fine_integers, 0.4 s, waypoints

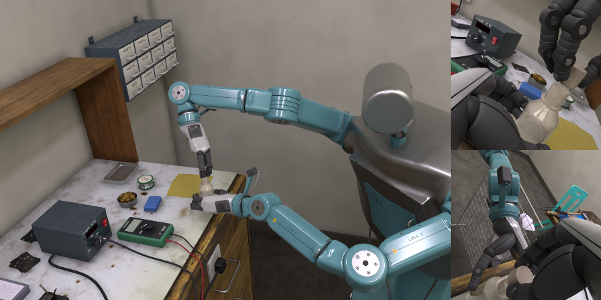R 640 -267 143, 0 0 -100, 18 98 0, 18, tips 16 29 124, 22 62 125, 4 62 125. L 643 -268 57, -9 -94 -34, -100 9 1, 45, tips 15 -16 125, 21 -76 126, 4 -75 125. Camera 962 690 772, -33 -81 -49, -90 42 -9
63956,-26738,14297,-2841,-31245,-68,1787,1565,2907,12421,2180,6197,12497,383,6191,12512,64275,-26758,5666,13795,-15094,9622,4461,1540,-1556,12459,2101,-7567,12569,426,-7466,12535

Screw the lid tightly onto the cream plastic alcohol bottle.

63889,-26925,14166,-2852,-31254,-60,230,1695,4948,11775,2053,4940,12075,457,5248,12123,64304,-26725,5661,13803,-15096,9617,2406,1539,-2065,12416,2100,-6775,12569,427,-6817,12537
